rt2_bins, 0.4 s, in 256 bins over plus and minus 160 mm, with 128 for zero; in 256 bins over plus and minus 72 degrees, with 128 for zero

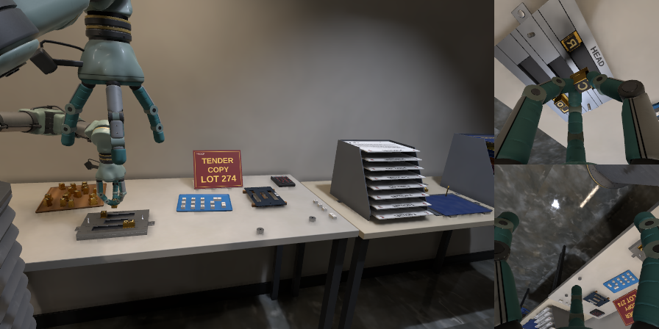R 421 -166 411, 0 0 -100, 0 100 0, 142, tips 0 -82 147, 71 41 147, -71 41 147. L 405 347 90, 2 9 -100, 21 97 9, 11, tips 0 23 149, 6 -6 146, -6 -6 146. Base. Camera 415 -653 519, 42 86 -29, 90 -43 6

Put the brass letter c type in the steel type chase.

0 128 128 128 128 128 128 0 128 128 128 128 128 128 128 128 128 139 113 120 128 128 130 255 128 128 128 128 128 128 128 128 128 128 128 128
